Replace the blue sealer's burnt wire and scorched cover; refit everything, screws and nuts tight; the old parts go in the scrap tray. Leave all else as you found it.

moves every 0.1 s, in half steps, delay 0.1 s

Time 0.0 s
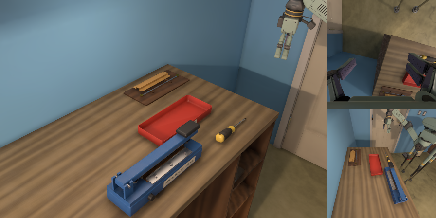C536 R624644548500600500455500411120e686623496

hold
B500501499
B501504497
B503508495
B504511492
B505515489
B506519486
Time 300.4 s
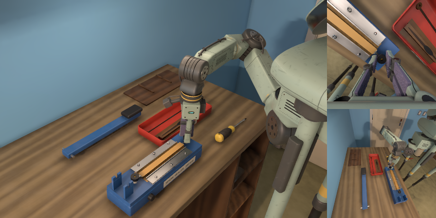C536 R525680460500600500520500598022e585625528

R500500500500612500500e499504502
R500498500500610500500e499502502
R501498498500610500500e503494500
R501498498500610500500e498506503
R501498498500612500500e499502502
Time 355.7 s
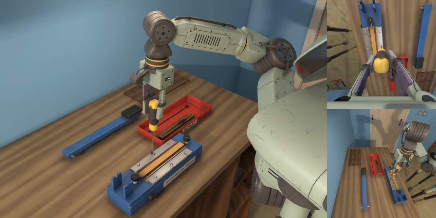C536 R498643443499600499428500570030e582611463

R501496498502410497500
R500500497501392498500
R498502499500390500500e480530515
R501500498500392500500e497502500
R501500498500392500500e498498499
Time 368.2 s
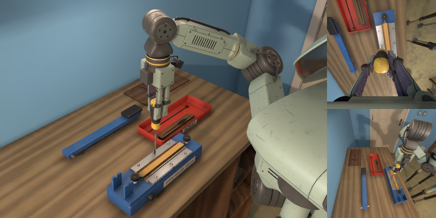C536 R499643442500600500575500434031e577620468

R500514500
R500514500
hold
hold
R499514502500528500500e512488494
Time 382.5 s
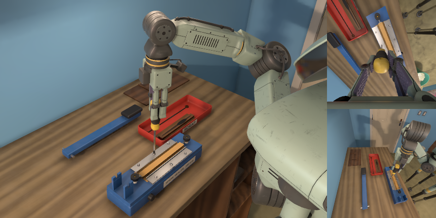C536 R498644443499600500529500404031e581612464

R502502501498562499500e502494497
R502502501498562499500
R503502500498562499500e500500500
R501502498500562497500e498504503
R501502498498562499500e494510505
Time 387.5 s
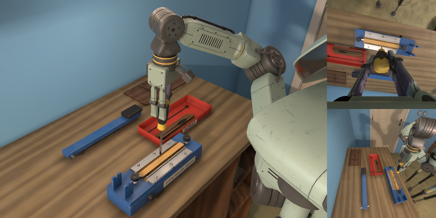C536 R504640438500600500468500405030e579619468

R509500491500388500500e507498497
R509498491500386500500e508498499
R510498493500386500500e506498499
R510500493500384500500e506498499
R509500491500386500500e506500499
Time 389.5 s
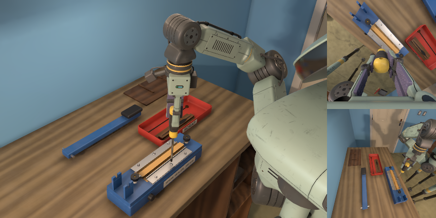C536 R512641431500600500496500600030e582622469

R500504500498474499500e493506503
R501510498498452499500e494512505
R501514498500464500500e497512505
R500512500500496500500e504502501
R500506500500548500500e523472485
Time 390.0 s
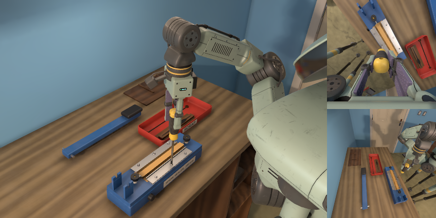C536 R512643431500600500475500597030e582624470

R500504500498592499500e545444468
R500502500498612499500e553432457
R500502500498618499500e540444462
R498502499500616497500e518470478
R498502499500618497500e502490494
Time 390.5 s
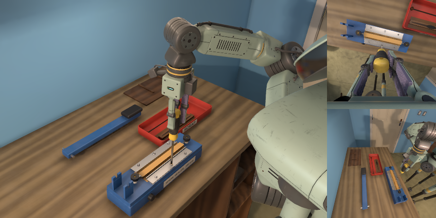C536 R512643431500600500567500574030e592611462

R500502500498616499500e500500500
R502502501498616499500e498504503
R500502500498616499500e499502502
R500502500498618499500e498504503
R500502500498618499500e500500500
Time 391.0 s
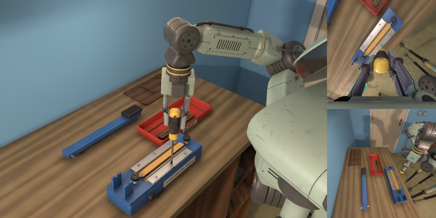C536 R512643431499600500597501475030e592611462

R500502500498614499500e498504503
R500502500498616499500e499502502
R501502498498616499500e498504503
R501502498498616499500e502502501
R501502498498614499500e498504503
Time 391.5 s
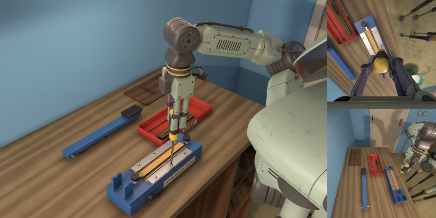C536 R512643431500600501523501403030e592611462

R500502500498616499500e502502501
R500502500498618499500e505496496
R501502498497618500500e503502500
R501502498500616500500e502500501
R501502498498616499500e498502503
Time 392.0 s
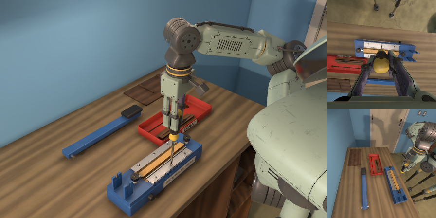C536 R512643431500600501424500435030e592610461

R500502500498614499500e502502501
R500502500498618499500e498504503
R500502500500616500500e502502501
R501502498500618500500e507492493
R501502498500608500500e507492493
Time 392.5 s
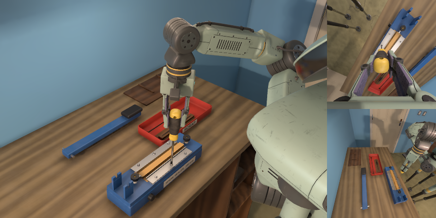C536 R512643431500600500407500536030e593610460

R500502500500568500500e500498500
hold
R500502500498504499500
R500502500
R500502500498498499500
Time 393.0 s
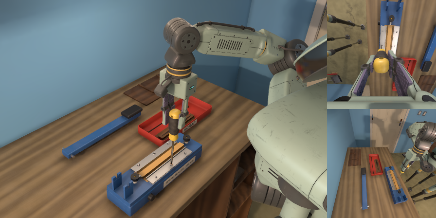C536 R512643431500600500422500563030e593609460

R500496500498490499500
R500490500500474500500
R500490500500438500500
R500494500500402500500
R499500502498386499500e462548532
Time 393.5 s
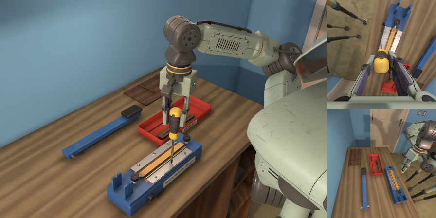C536 R512642431500600500403500524030e587617466

R499500502500382500500e483520513
R500498500500386500500e497502500
R501498498500384500500e501498498
R500500500500384500500e500500500
R500500500502384501500e503500500
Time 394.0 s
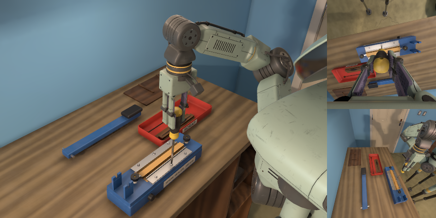C536 R512642431500600500434500425030e585619467

R500500500502382501500e500500500
R499500502500382500500e500498500
R499500502500380500500e499502502
R500500500500382500500e501498498
R500500500500384500500e498498499
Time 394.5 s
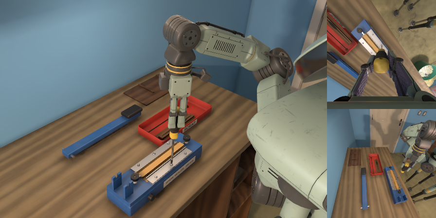C536 R512642431500600500538500407030e585619467

R498500499500382500500e500498500
R498500499500382500500e497500500
R500500500500384500500e501498498
R500498500500384500500e500500500
R501498498502384501500e501498498
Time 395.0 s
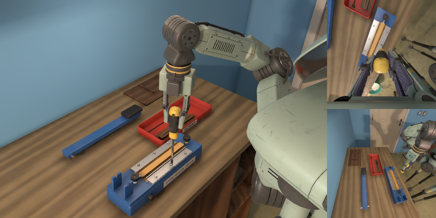C536 R512642431500600500600500491030e585619467

R501500498502380501500e500500500
R500500500500382500500e500500500
R500500500498382499500e500500500
R500500500500388500500e505494496
R500506500500432500500e508494496
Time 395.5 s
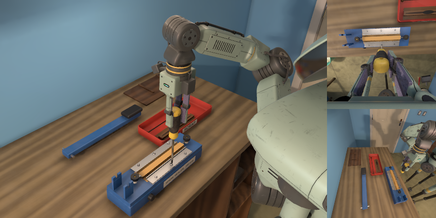C536 R512642431500600500554500584030e585619467

R501512498500484500500
R500510500500546500500
R500504500500594500500
R500504500500618500500e533452467
R500504500500620500500e517476483
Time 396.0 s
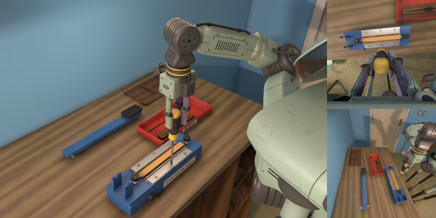C536 R512643431499600500586500551031e592612462

R500504500498622499500e505492493
R499504502498620499500e498500499
R500504500498622499500e497506505
R500502500498620499500e499502502
R500504500498620499500e499502502
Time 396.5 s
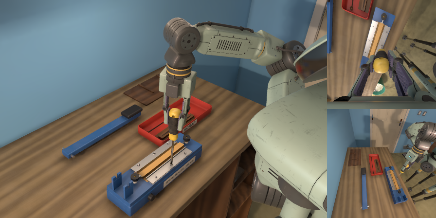C536 R512643431499600500583501445031e592611461

R500504500498622499500e500500500
R501504498498622499500e499502502
R501504498498622499500e503500500
R501504498498620499500e499504502
R501504498498620499500e502502501
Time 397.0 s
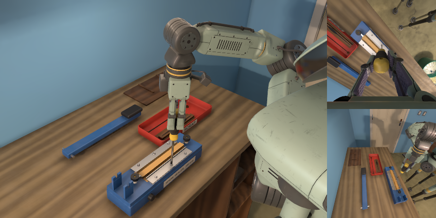C536 R512643431500600501486501401031e592610461

R501504498497620500500e500504503
R501502498497620500500e499506504
R500504500497622500500e499504502
R500504500498622499500e499502502
R501504498500622500500e500500500
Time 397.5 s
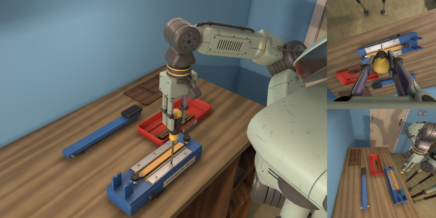C536 R512643431500600500405500468031e593610461

R501502498500622500500e499502502
R500502500498622499500e500500500
R498502499498612499500e510482485
R500502497500570500500
R501502498500524500500
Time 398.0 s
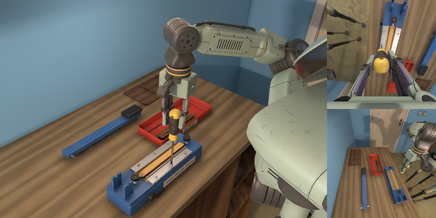C536 R512643431500600500421500561030e594607459

hold
hold
R500496500500490500500
R500490500500476500500
R500490500500440500500
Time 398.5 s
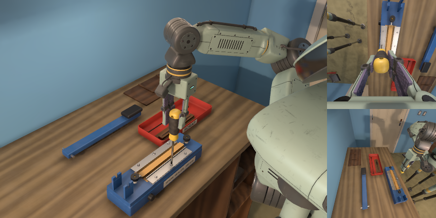C536 R512642431500600500417500556030e594608459

R500494500500402500500
R499500502498386499500e449566547
R499502502500382497500e470536525
R500500500501382498500e487512508
R500498500502382501500e500500500
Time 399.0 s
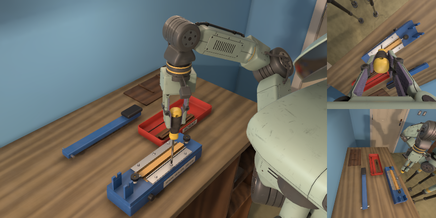C536 R512642431500600500409500459030e585620468

R500498500500382500500e502500501
R500500500500384500500e504498498
R500500500500384500500e500500500
R499500502500384500500e501498498
R497500500500382500500e499500502
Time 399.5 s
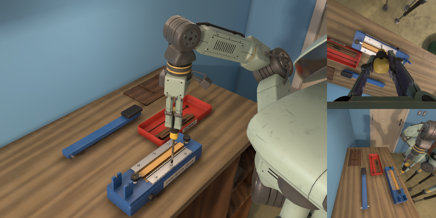C536 R512642431500600500494500400030e585620467

R500500500500380500500e501498498
R500500500500380500500e500500500
R500500500500382500500e501498498
R498498499500382500500e497500500
R500500497500382500500e500498500
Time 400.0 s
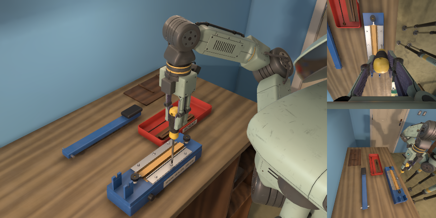C536 R512642431500600500587500450030e585620468

R500500500500384500500e500500500
R500500500500382500500e503498500
R500500500500382500500e502502501
R501500498500382500500e501498498
R501498498500384500500e500500500
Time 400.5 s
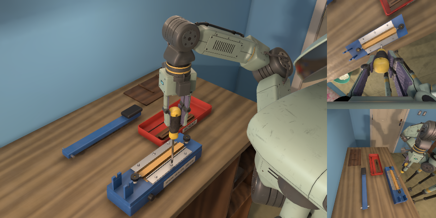C536 R512642431500600500584500555030e585619467

R500500500500392500500e499502502
R500508500500432500500e499508504
R500514500500480500500e506504502
R500508500500546500500e526476484
R500504500500596500500e537458472
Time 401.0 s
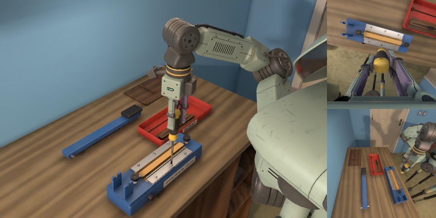C536 R512643431500600500557500582031e587618467

R500504500500618500500
R500504500500620500500e527462473
R500504500498620499500e511484488
R499504502498622499500e502496497
R500504500498620499500e499500502
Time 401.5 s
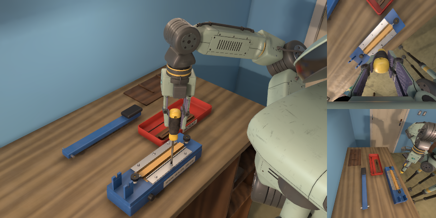C536 R512643431499600500599501487030e592610461

R500504500498624499500e497506505
R500504500498620499500e498504503
R502504501498622499500e499504502
R503504500498622499500e503500500
R501504498498622499500e499502502
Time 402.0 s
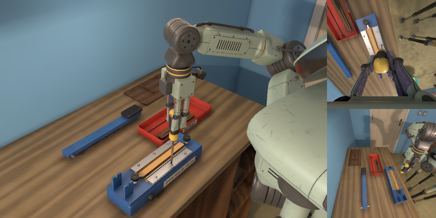C536 R512643431499600500530501405030e593611461

R501504498498620499500e500500500
R501504498498622499500e499502502
R501504498498622499500e500500500
R501504498498618499500e499502502
R501504498497620500500e497508505
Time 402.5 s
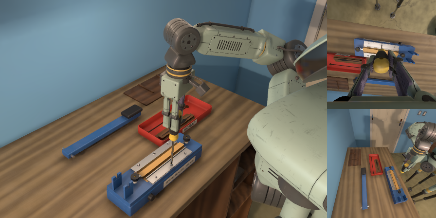C536 R512643431500600501428501431030e593610461

R501504498497622500500e500506503
R500504500497622500500e498504503
R500504500498622499500e500500500
R500504497498622499500e506490492
R501504498500614500500e514480483
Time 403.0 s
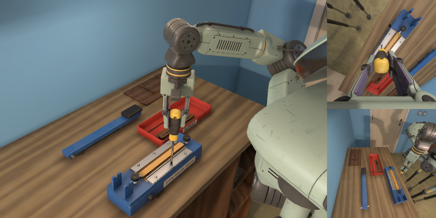C536 R512643431500600500406500534030e593609460

R501504498500572500500
R500504500498526499500
hold
hold
R501496498500492500500
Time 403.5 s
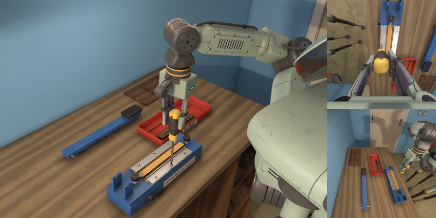C536 R512643431500600500422500563030e595607458

R501490498500476500500
R500490500498438499500
R499496502500402500500
R499500502500386500500
R500500500500384500500e470538525
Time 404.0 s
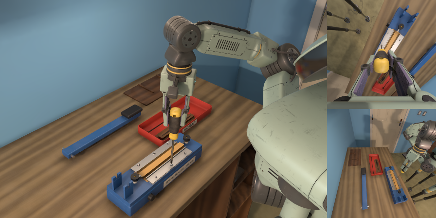C536 R512642431500600500400500502030e586618467

R500498500500382500500e491510506
R500498500501384498500e501496498
R499500502500384500500e498500499
R499500502500380500500e501498498
R500500500500384500500e500500500
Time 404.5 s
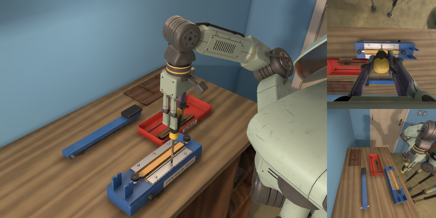C536 R512642431500600500452500412030e585620467

R500500500500382500500e501496498
R498500499500380500500e499500502
R500500500500380500500e501498498
R500500500500382500500e500502500
R500500500500382500500e501498498
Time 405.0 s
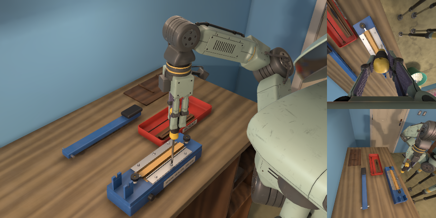C536 R512642431500600500556500417030e585620467

R498500499500380500500e499500502
R498500499500384500500e500498500
R500500500500380500500e500500500
R501498498500384500500e503498500
R501498498500382500500e499502502
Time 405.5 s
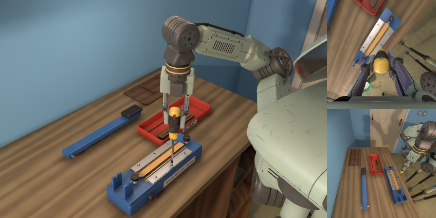C536 R512642431500600500599500513030e585619467

R500500500500380500500e498506503
R500500500500380500500e499504502
R500500500500390500500e503498500
R501506498500430500500e504502501
R500514500500484500500
